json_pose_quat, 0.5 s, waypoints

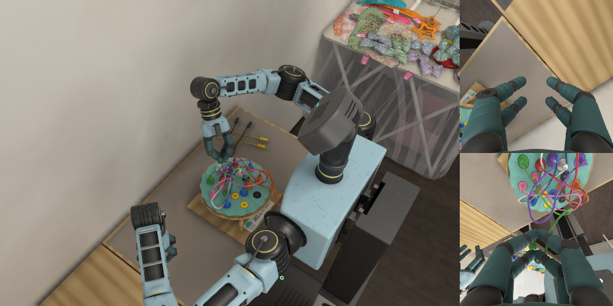R 382 7 332, -42 22 -88, -55 -84 5, 0, tips 19 -3 131, 19 7 133, -19 3 131, -19 -8 131. L 363 337 230, 0 0 -100, 68 73 0, 30, tips 18 23 131, 19 -23 131, -19 -23 131, -19 23 131. Base. Camera -99 628 1360, 36 -50 -79, -81 -59 0
{"right": {"position": [0.382, 0.007, 0.332], "rotation": [0.045, -0.927, 0.283, 0.242], "gripper": 0.000, "thumb": [0.019, -0.003, 0.131], "index": [0.019, 0.007, 0.133], "middle": [-0.019, 0.003, 0.131], "ring": [-0.019, -0.008, 0.131]}, "left": {"position": [0.363, 0.337, 0.230], "rotation": [0.001, -0.366, -0.931, 0.000], "gripper": 0.030, "thumb": [0.018, 0.023, 0.131], "index": [0.019, -0.023, 0.131], "middle": [-0.019, -0.023, 0.131], "ring": [-0.019, 0.023, 0.131]}, "base": [0.000, 0.000, 0.000]}

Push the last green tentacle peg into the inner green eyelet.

{"right": {"position": [0.388, 0.035, 0.321], "rotation": [0.000, -0.970, 0.092, 0.225], "thumb": [0.019, 0.019, 0.118], "index": [0.019, -0.029, 0.108], "middle": [-0.019, -0.026, 0.110], "ring": [-0.019, 0.023, 0.111]}, "left": {"position": [0.363, 0.338, 0.230]}}
